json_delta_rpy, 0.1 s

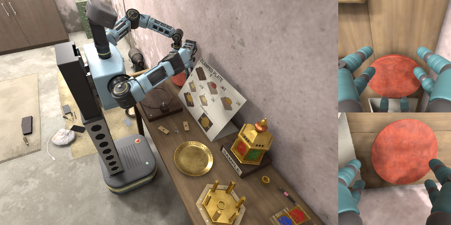R 551 61 100, 0 12 -99, 1 99 12, 100, tips 19 -58 131, 19 58 131, -19 58 131, -19 -58 131. L 552 198 92, 0 0 -100, 100 -1 0, 64, tips 19 40 131, 19 -40 131, -19 -40 131, -19 40 131. Base. Camera -13 -878 896, 28 61 -74, 91 -42 0

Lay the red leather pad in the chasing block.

{"right": {"position": {"x": -0.2, "y": 0.0, "z": -6.2}, "rotation": {"roll": 0.1, "pitch": 0.2, "yaw": -0.3}}, "left": {"position": {"x": 0.2, "y": 0.0, "z": -6.4}}}
